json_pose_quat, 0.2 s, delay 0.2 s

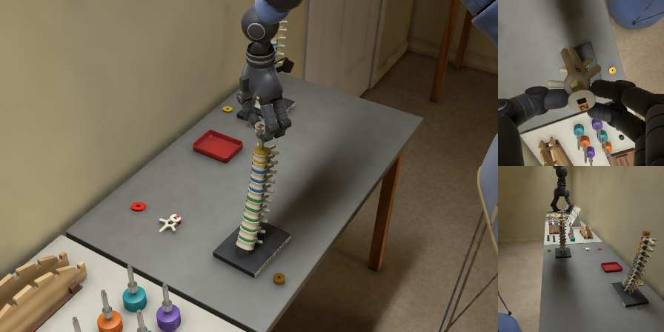R 692 -75 352, -2 0 -100, -63 78 1, 22, tips 0 -25 159, 15 21 160, -15 19 160. Base. Camera 597 1093 1183, 8 -78 -62, -99 -11 0
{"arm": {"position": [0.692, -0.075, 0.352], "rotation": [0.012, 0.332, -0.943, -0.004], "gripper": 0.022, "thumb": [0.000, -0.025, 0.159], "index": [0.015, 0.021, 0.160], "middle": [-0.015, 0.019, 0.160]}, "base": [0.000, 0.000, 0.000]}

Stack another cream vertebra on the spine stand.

{"arm": {"position": [0.693, -0.075, 0.327], "rotation": [-0.002, 0.332, -0.943, -0.013], "gripper": 0.007, "thumb": [0.000, -0.021, 0.157], "index": [0.015, 0.015, 0.157], "middle": [-0.015, 0.016, 0.159]}}
